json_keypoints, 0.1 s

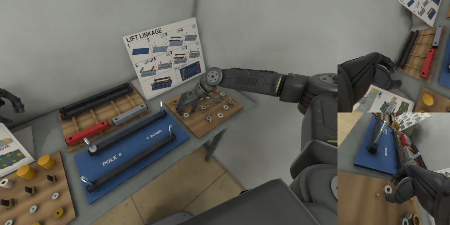R 496 -247 35, 0 1 -100, 26 97 0, 33, tips 13 17 104, 20 62 105, 5 62 105, -9 34 55, -18 33 49. L 516 289 224, 0 0 -100, -95 32 0, 27, tips 12 -19 105, 20 -59 105, 6 -59 106, -8 -34 55, -17 -32 50. Base. Head -20 50. Camera 126 -27 540, 60 -22 -77, -34 -94 0
{"right": {"points": [496.6, -247.5, 155.4, 489.5, -272.3, 35.2, 503.1, -221.4, 35.5], "thumb": [12.8, 16.6, 104.3], "index": [20.1, 61.9, 105.1], "middle": [5.2, 61.7, 105.2], "ring": [-8.7, 34.1, 55.2], "little": [-18.2, 33.1, 49.5]}, "left": {"points": [515.7, 289.3, 343.5, 493.6, 296.4, 223.5, 538.1, 281.3, 223.6], "thumb": [12.3, -19.4, 104.6], "index": [20.0, -59.1, 105.4], "middle": [5.7, -58.8, 105.5], "ring": [-7.9, -34.1, 55.2], "little": [-17.5, -32.4, 50.0]}, "base": [0.0, 0.0, 0.000], "head": [-0.352, 0.869]}

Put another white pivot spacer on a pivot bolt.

{"right": {"points": [496.5, -247.0, 143.6, 489.5, -271.8, 23.5, 503.0, -221.2, 23.7], "thumb": [12.8, 16.7, 104.3], "middle": [5.2, 61.3, 105.2], "little": [-18.3, 33.2, 49.0]}, "left": {"points": [515.6, 289.1, 343.6, 493.6, 296.2, 223.5, 537.9, 281.2, 223.7], "thumb": [12.5, -19.2, 104.6], "middle": [5.7, -58.1, 105.5], "ring": [-7.9, -34.3, 54.7], "little": [-17.3, -32.3, 50.0]}}
